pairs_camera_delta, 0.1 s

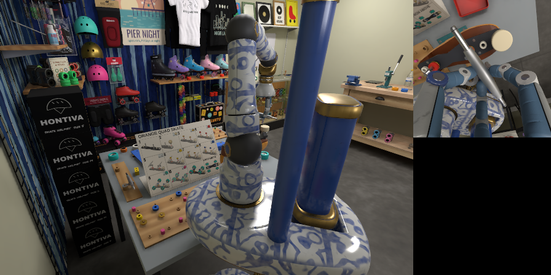R 259 -106 1020, -1 92 39, 94 15 -32, 20, tips 0 -17 145, 17 10 146, -14 7 145. Base. Camera 1424, 0 -92 -40

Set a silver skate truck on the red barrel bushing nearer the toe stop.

position x=+3 y=+8 z=+5 rotation rx=+0.6 ry=+5.9 rz=+2.1 grip=-15 thumb thumb_x=+1 thumb_y=+2 thumb_z=-1 index index_x=-9 index_y=-5 index_z=-5 middle middle_x=+3 middle_y=+1 middle_z=-1 | base forward=+0 left=+0 turn_left=+0.0
